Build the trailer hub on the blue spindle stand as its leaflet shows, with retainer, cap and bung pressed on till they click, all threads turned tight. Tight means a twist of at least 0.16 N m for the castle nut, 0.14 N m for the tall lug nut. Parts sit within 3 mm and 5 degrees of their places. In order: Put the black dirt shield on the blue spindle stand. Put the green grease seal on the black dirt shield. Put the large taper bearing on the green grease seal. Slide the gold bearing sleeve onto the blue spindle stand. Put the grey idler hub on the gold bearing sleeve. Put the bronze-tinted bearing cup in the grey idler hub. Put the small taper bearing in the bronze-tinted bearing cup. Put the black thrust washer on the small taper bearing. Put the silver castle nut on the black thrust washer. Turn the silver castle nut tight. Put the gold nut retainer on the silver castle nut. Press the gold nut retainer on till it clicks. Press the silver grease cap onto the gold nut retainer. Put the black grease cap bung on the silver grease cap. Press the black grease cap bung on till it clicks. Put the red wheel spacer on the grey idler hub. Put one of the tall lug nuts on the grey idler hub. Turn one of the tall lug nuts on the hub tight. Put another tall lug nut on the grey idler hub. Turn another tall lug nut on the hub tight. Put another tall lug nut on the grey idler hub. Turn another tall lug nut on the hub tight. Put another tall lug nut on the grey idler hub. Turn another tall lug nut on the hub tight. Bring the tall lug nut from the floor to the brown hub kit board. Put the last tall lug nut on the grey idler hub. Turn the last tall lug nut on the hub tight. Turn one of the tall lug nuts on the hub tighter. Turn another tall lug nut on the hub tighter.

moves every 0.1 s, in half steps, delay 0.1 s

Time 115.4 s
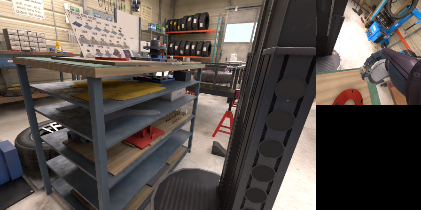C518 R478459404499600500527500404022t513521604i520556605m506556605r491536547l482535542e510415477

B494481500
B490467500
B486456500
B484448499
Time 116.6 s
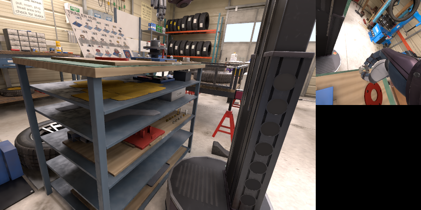C518 R500459435499600500527500404020t513522604i521556606m505554605r491536547l482535542e532415508

Ri498492497
hold
hold
hold
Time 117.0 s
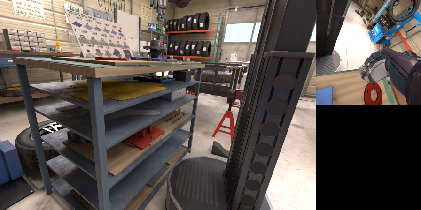C518 R500459435499600500527500404020t513522604i520556605m504554605r491536547l482535542e532415508

hold
R499484512500498500500
R499474535500494500500e510470521
R494482564500488500500e518454532
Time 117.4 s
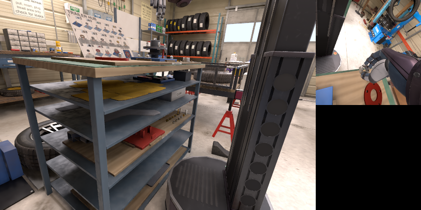C518 R500458436499600500528500404020t513522604i520556605m504554605r491536547l482535542e532415508

R492506586500482500500e520448533
R489522600500480498500e522450531
R488526604500480498500e517450524
R488526604502482498500e513458517
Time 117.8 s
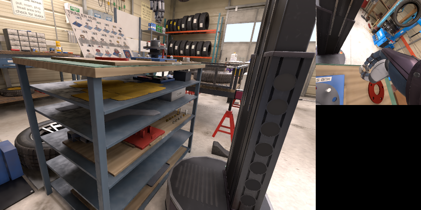C518 R498459453500600500538500407020t513522604i520556605m504554605r491536547l482535542e536406514

R488524602502482500500t501513497i498490498e508458512
R490526602502480500500t501515496i498489497m501495498e505464507
R491526598500480500500t501517495e498468502
R493534578502484500500t502517495m500494498e489482494
